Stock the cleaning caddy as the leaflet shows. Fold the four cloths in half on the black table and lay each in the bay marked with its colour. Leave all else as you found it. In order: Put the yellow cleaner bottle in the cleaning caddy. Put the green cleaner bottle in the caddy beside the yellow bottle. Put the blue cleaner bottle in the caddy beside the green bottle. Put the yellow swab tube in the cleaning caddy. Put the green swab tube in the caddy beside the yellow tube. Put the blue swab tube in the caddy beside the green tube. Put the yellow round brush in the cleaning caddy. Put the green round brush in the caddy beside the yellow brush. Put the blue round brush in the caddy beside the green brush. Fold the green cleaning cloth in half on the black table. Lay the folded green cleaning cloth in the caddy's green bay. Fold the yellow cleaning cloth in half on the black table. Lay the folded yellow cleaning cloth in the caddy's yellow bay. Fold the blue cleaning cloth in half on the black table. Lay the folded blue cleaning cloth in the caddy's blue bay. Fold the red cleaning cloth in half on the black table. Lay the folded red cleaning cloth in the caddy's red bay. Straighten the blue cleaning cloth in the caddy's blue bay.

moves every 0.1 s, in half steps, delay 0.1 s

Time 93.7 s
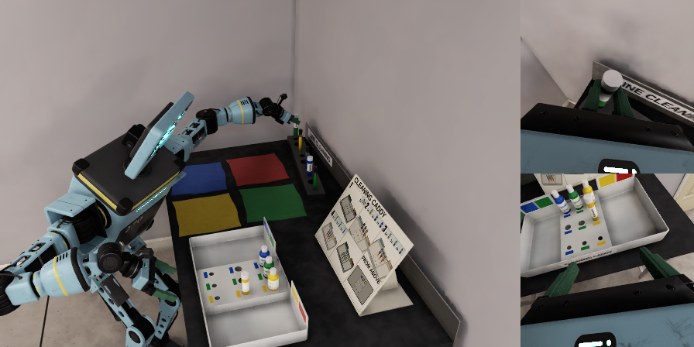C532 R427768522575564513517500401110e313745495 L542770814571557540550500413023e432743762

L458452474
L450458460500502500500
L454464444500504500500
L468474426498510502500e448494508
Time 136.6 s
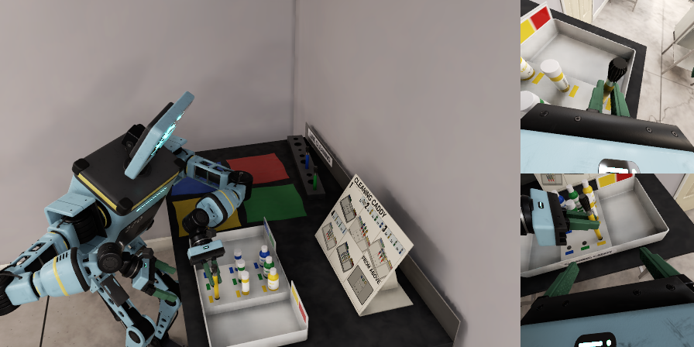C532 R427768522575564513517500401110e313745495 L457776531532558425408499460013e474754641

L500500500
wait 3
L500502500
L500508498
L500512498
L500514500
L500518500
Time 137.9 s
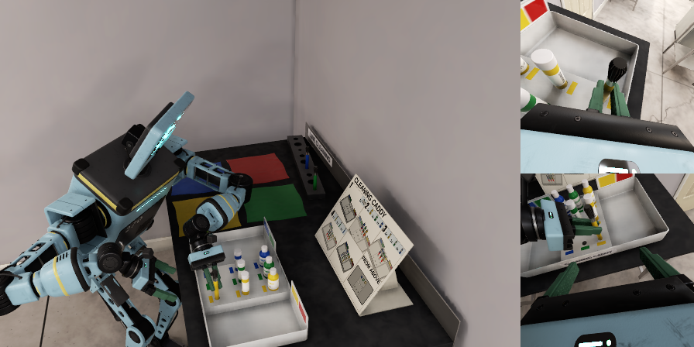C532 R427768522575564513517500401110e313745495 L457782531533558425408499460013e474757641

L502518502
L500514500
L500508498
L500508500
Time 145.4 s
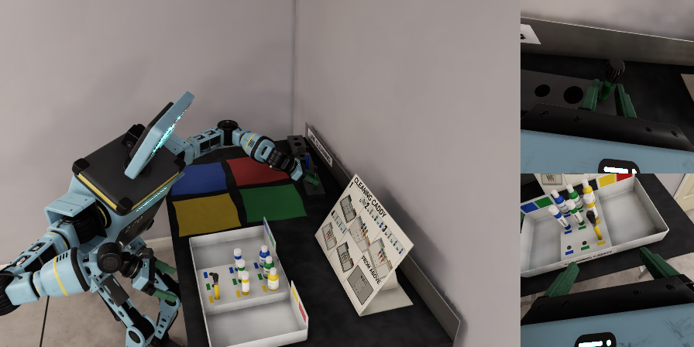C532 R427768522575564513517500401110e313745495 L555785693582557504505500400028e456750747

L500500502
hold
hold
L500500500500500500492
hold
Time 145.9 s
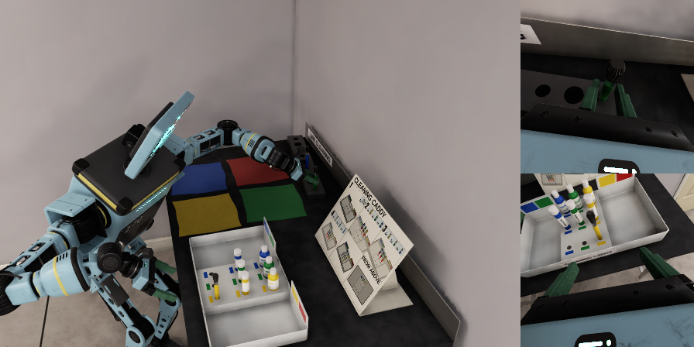C532 R427768522575564513517500401110e313745495 L555785694582557504505500400026e456750747

L500500500500500500492
hold
L500500500500500500494
hold
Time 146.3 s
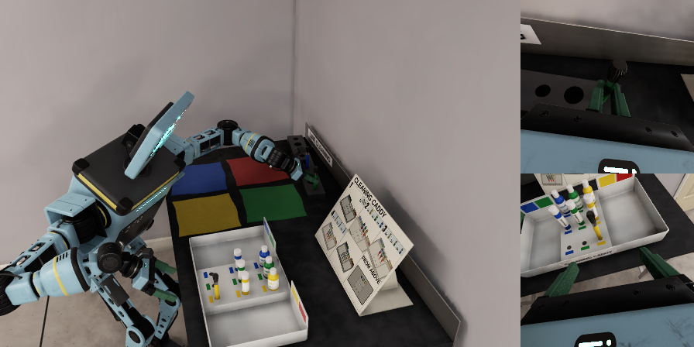C532 R427768522575564513517500401110e313745495 L555785694582557504505500400014e456750747

L500500500500500500495
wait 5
L500496500
L500492500
L500486500
L500480500
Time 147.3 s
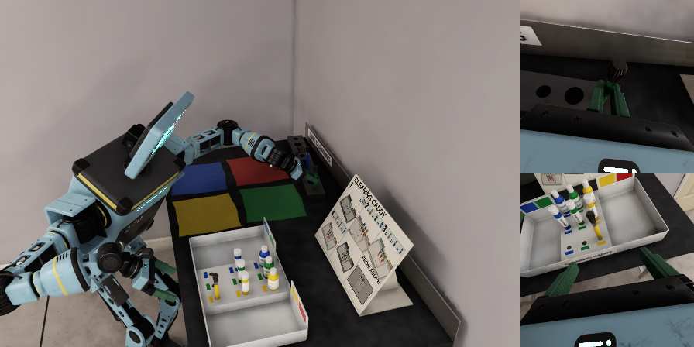C532 R427768522575564513517500401110e313745495 L555784694582557504505501400013e456750747

L500476500
L500474500
L500472500
L498468500
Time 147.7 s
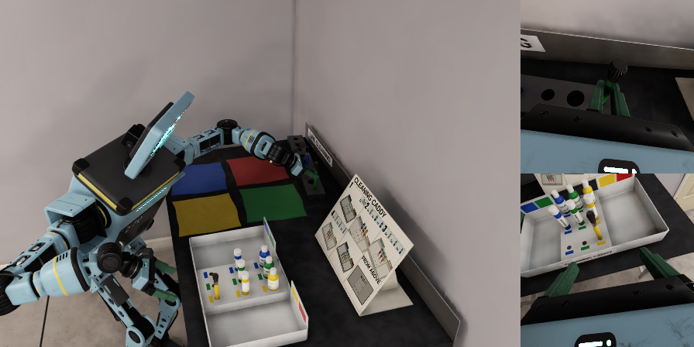C532 R427768522575564513517500401110e313745495 L555779694582557504505500400013e456750747

L494462498
L486456500
L468454498
L452452496
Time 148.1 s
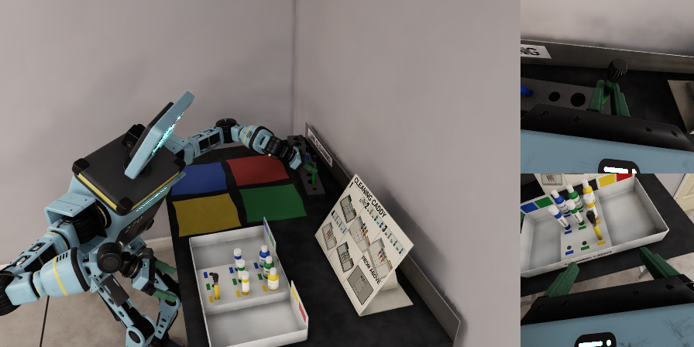C532 R427768522575564513517500401110e313745495 L554772694582557504505501400013e456748748

L440456486500502500500
L436460474500508500500
L438466452500518502500
L444474430500524502500
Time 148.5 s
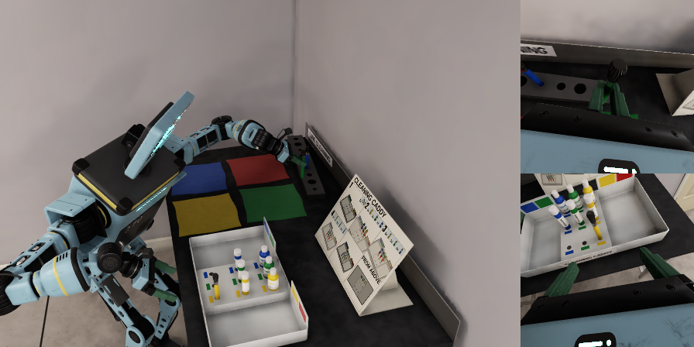C532 R427768522575564513517500401110e313745495 L540761689582557501500501400013e452746751

L448480416500530500500
L447480410498532500500
L447480410498532500500
L445484410500532500500
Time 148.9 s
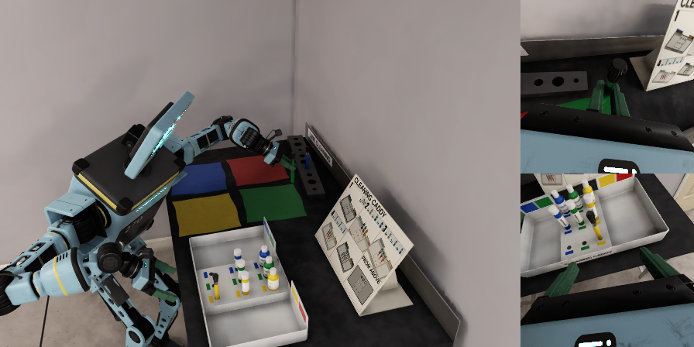C532 R427768522575564513517500401110e313745495 L528756671580557482478500402013e454746750

L443490412500528500500e530496476
L439496414500524500500e534494468
L438498416500522500500
L438502418500520502500
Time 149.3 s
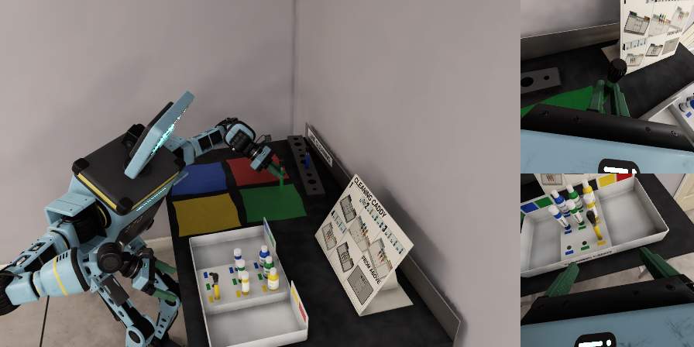C532 R427768522575564513517500401110e313745495 L515754651575557467459501409013e460745744

L438502418500518502500
L436502416498518500500
L436502418498520500500
L436502418500520500500e542494434
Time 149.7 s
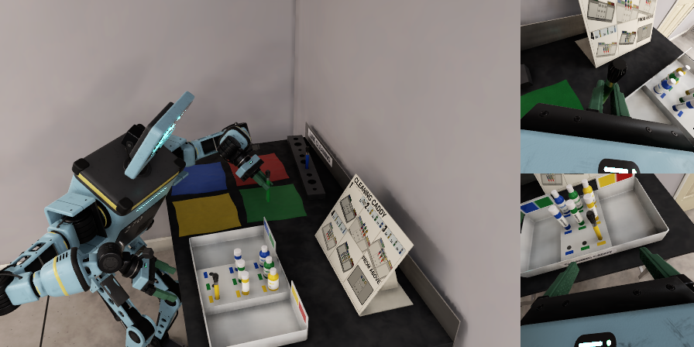C532 R427768522575564513517500401110e313745495 L502754635570557457448500415013e470746733

L436500418500520500500e540490422
L436500418500520500500e538494418
L436504418500520500500e534496416
L436502418500520500500e527492408
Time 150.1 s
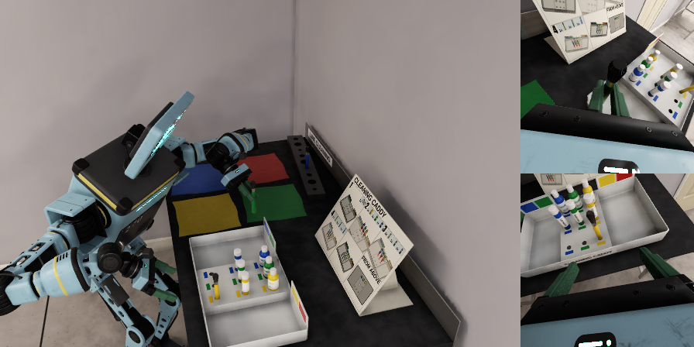C532 R427768522575564513517500401110e313745495 L486754615562557446434500425013e479745716

L436500418500518500500e523488406
L434502418500518500500
L434502420500520500500
L434502420500520500500
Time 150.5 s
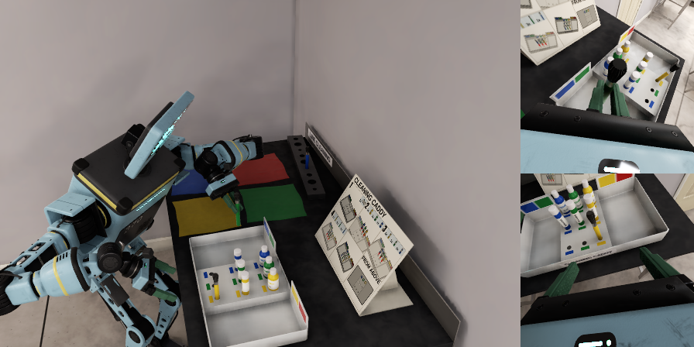C532 R427768522575564513517500401110e313745495 L472755597554558438424500435013e485743695

L436500418498520500500
L434500418498520500500
L434502420500520500500
L438502420500518500500
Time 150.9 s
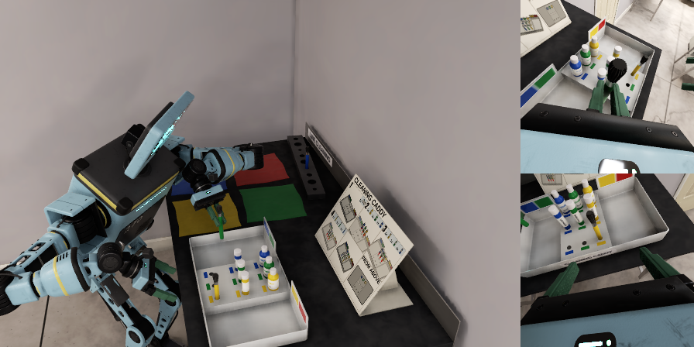C532 R427768522575564513517500401110e313745495 L458755579544557431415500447013e485742675

L448508422500516500500
L462516424498514500500
L488528428498510500500
L510538432
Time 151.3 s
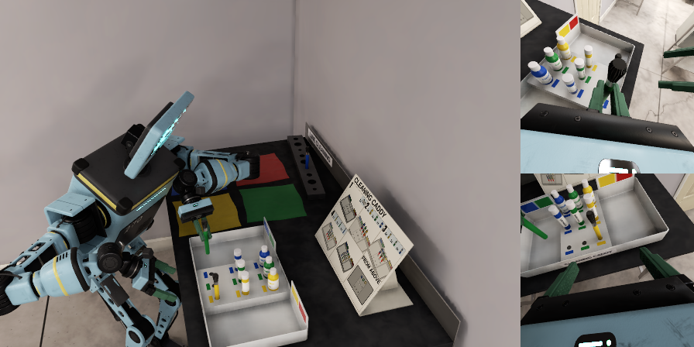C532 R427768522575564513517500401110e313745495 L448758562536557426410500457013e482742658

L522546438500502502500
L526548444
L524544454
L518538468
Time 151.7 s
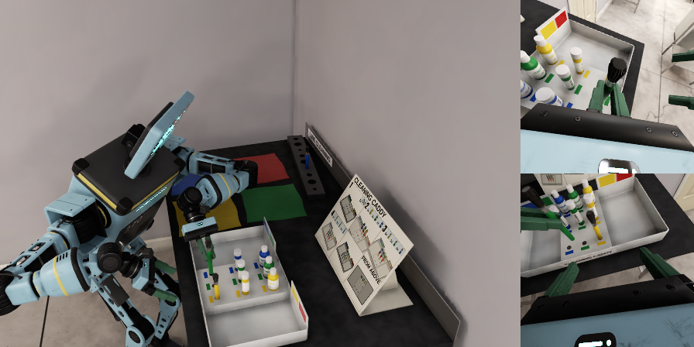C532 R427768522575564513517500401110e313745495 L452767548534558426409500458013e479747651

L510522484
hold
hold
hold
hold
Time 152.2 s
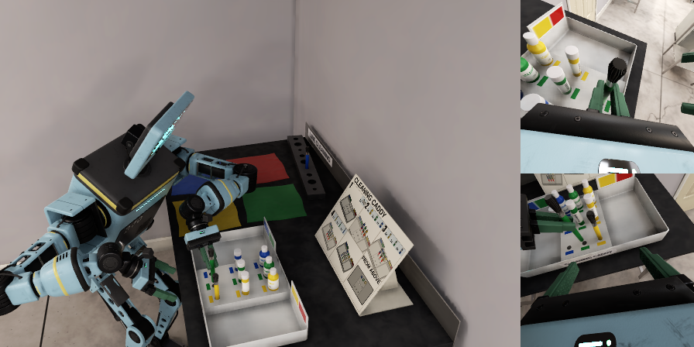C532 R427768522575564513517500401110e313745495 L454771545534557426409500458013e478751649

L502506498
L504510496
L502508496
L500502498
hold
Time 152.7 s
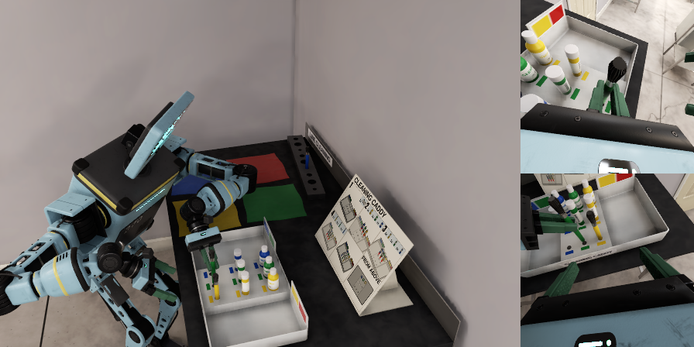C532 R427768522575564513517500401110e313745495 L454773544534557426409500458013e478751649

hold
L500502500
L498506502
L498510502
L498512502
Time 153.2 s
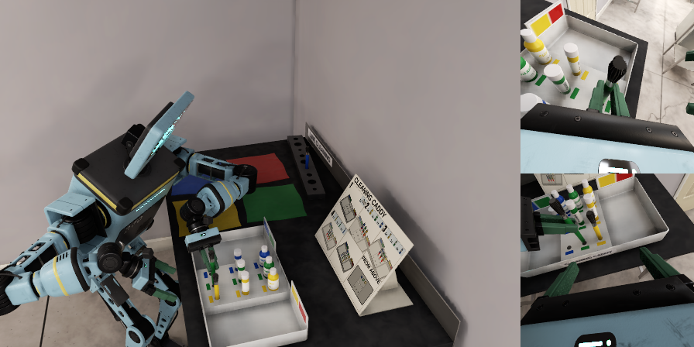C532 R427768522575564513517500401110e313745495 L454774544534557426409500458013e478752649

L498510502
L500508502
hold
hold
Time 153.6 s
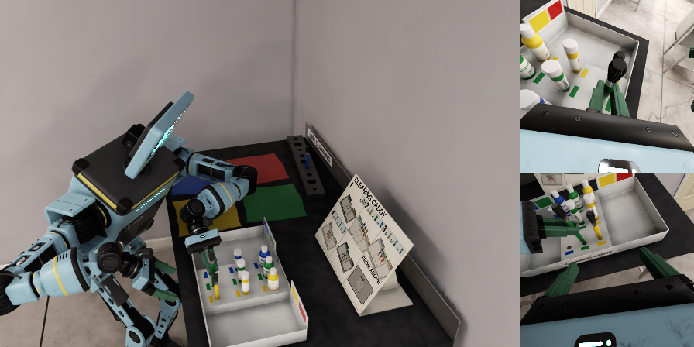C532 R427768522575564513517500401110e313745495 L454776545534557426409499458013e478753649

hold
L500502500
hold
L500506500
L500510498
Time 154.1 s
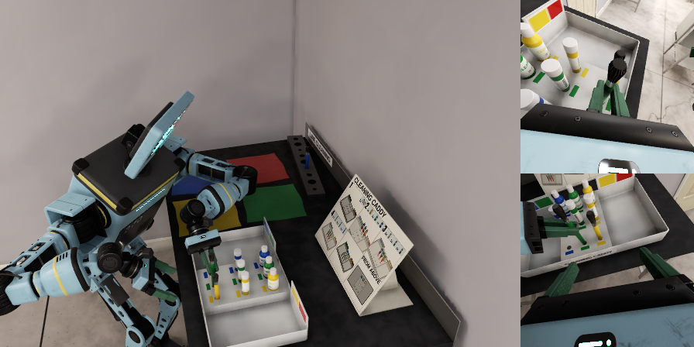C532 R427768522575564513517500401110e313745495 L454776545534557426409499458013e478753650

L500516500
L500518500
L500520500
L500524500
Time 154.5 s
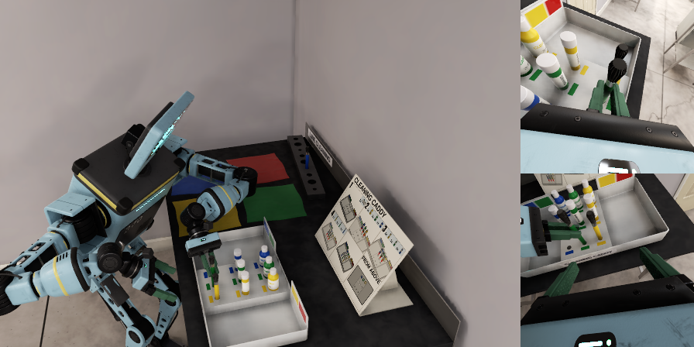C532 R427768522575564513517500401110e313745495 L454779545534557425409499458013e478755650

L500524500
L500520500
L500516500
L500514500
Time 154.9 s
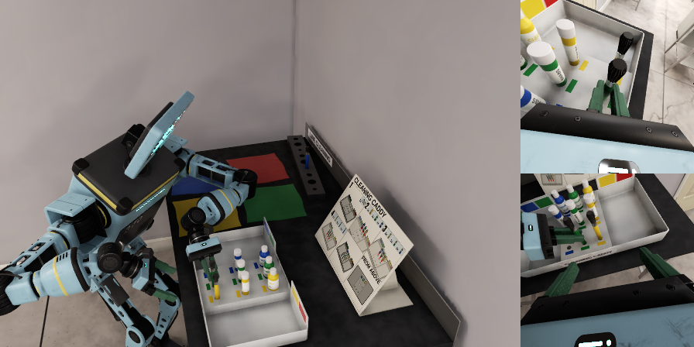C532 R427768522575564513517500401110e313745495 L453784545534557425409499458013e478758650

L502510500
L500508500
hold
hold
L502508500502500500517
